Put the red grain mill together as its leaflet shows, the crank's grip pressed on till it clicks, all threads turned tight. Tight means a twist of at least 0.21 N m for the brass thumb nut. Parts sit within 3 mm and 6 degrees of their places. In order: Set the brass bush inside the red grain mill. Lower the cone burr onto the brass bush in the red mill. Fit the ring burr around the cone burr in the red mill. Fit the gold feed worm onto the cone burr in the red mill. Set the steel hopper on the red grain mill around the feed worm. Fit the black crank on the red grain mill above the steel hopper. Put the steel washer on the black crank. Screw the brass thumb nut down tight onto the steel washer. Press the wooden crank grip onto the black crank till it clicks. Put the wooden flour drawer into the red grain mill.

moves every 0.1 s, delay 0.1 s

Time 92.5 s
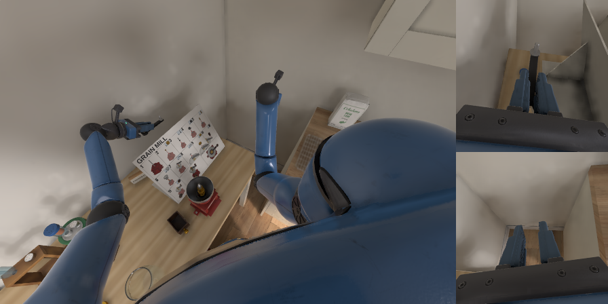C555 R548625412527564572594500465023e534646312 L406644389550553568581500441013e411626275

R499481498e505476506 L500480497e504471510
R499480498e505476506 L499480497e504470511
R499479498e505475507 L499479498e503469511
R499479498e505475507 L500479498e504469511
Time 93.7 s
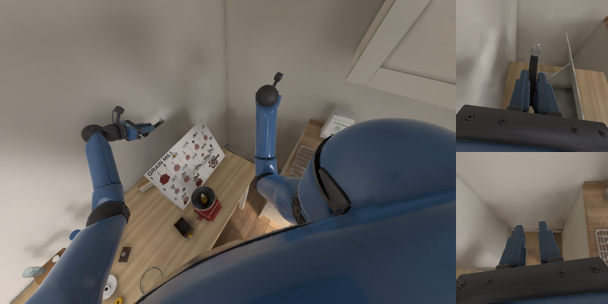C555 R548627412527564572594500465023e533647311 L406645389550553569581500441013e410627274

hold
hold
R499499498
B499500500
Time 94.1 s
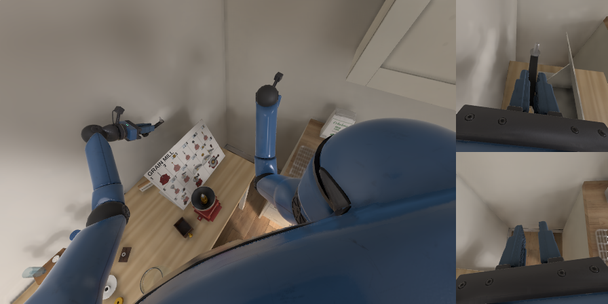C555 R548627411527564572594500465023e533647310 L406645389550553568581500441013e411627273

B493498500
B483496500
B470493500
B459491500
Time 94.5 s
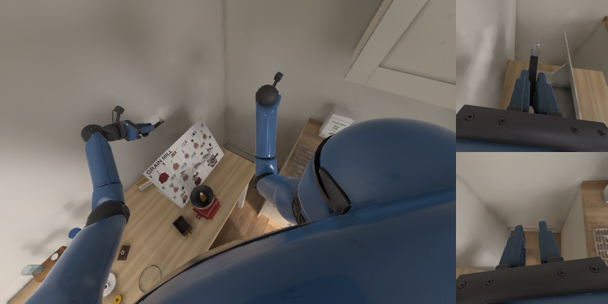C555 R549627411527564572594499465023e534647310 L407646388550553568581499441013e411626273

B450489500
B444488500
B440486501
B439486501
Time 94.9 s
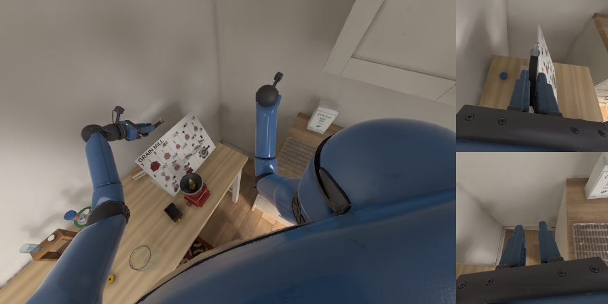C555 R548626412527564572594500465023e531647314 L406645389550553568581500441013e408627277

B440487501
B444488500
B451489500
B459491500
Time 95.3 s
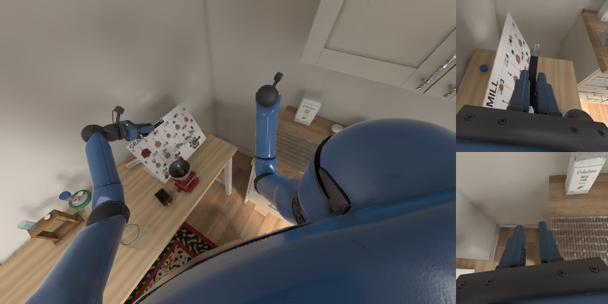C555 R548627412527564572594500465023e531647313 L406645389550553569581500441013e408627276

B469493500
B481495500
B493498500
hold
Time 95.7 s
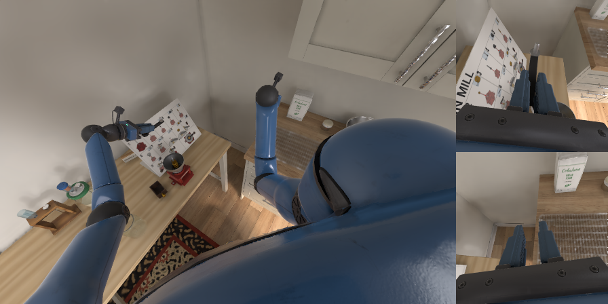C554 R548626412527564572594500465023e532647313 L406644390549553569581500441013e409627276

hold
hold
hold
hold
